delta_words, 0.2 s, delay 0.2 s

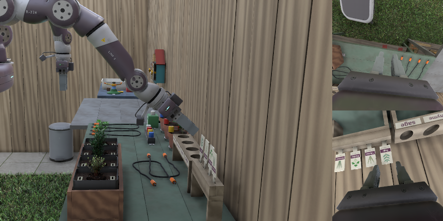R 87 262 1096, 76 64 11, -14 0 99, 46. L -458 232 1661, 0 100 1, -13 -1 99, 24. Base. Camera 495, 1 19 98, 100 -4 0

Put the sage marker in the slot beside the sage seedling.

R right 2 down 1 away 1 tipaway 0 L right 0 tipaway 0
